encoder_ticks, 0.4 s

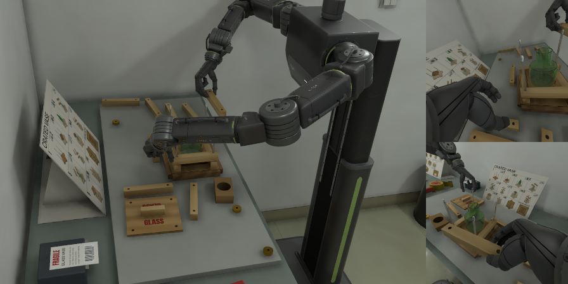R joints 82 84 -102 138 65 -39 63, 370 -188 1045, -20 45 -87, 98 16 -14, 17, tips 13 23 104, 20 52 106, 5 52 105, -9 34 48, -18 34 44. L joints 78 34 -94 64 126 -55 -37, 578 110 1000, -33 -20 -92, -53 85 1, 36, tips 12 -15 105, 20 -64 105, 6 -64 106, -8 -34 56, -18 -33 50. Torso joints 831. Base. Camera 769 1274 1788, -24 -82 -53, -97 25 5
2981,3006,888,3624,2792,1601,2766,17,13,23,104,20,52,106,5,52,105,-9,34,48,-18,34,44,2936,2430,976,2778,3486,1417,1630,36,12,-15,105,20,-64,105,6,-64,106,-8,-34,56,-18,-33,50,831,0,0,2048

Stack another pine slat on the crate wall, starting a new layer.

3067,2983,868,3629,2859,1565,2757,2,14,40,99,18,42,103,5,45,101,-9,34,48,-18,34,43,2968,2599,869,2993,3401,1650,1871,36,12,-15,105,20,-64,105,6,-64,106,-8,-34,56,-18,-33,50,830,0,0,2048
